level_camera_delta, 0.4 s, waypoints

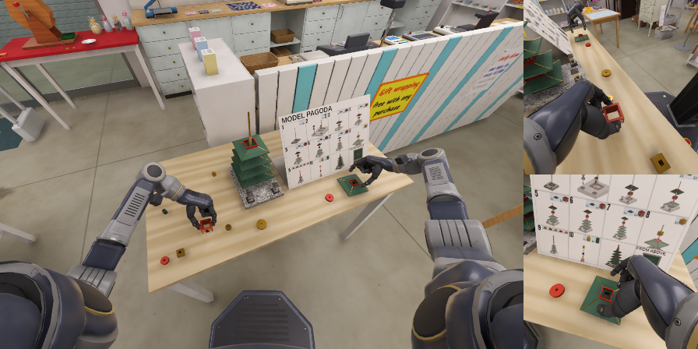R 391 618 471, -47 87 -15, -30 0 95, 45, tips 15 6 124, 15 87 126, 6 44 74, -10 40 66, -21 39 60. L -192 624 269, 14 87 -48, -96 0 -28, 18, tips 15 -23 124, 15 -69 126, 6 -44 68, -10 -40 60, -21 -40 55. Base. Camera 680, 0 79 62, 100 0 0

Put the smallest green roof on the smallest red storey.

R500500500500499500501t500500500i501500500m500500500r500500500l500500500 L516427548500468499486t501485497i502514496m500500496r500499497l500499497 B500500500
